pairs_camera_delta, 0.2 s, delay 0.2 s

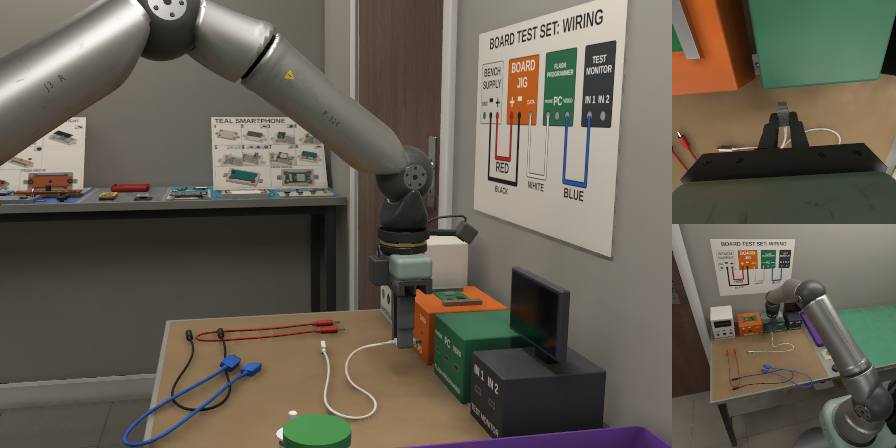R 91 155 936, 0 99 16, 19 16 -97, 15. Camera 365, 0 -99 -16

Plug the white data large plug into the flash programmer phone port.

position x=+18 y=+13 z=+1 rotation rx=-0.1 ry=+0.8 rz=-0.2 grip=-7
